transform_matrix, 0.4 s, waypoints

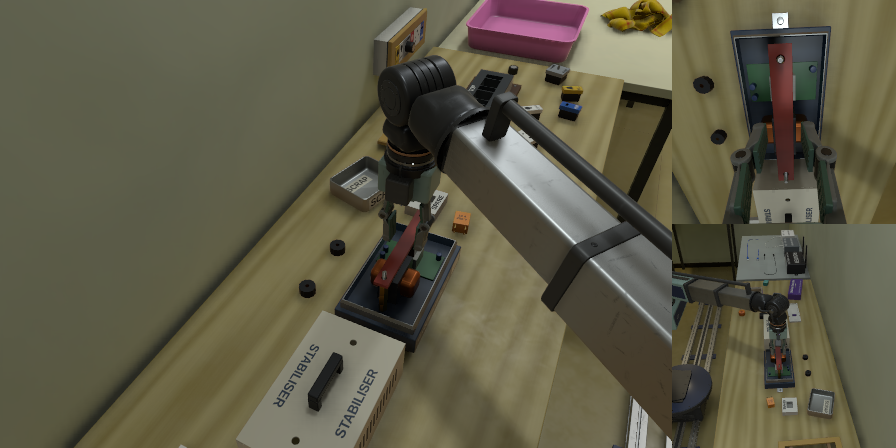R 672 -430 121, 0 0 -100, -100 -1 0, 36. Camera 488 101 639, 37 -65 -67, -88 -47 -3
matrix: 0.010 -1.000 -0.004 0.672 -1.000 -0.010 -0.001 -0.430 0.001 0.004 -1.000 0.121; gripper: 0.036

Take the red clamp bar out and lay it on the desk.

matrix: 0.010 -1.000 -0.003 0.672 -1.000 -0.010 -0.001 -0.431 0.001 0.003 -1.000 0.109
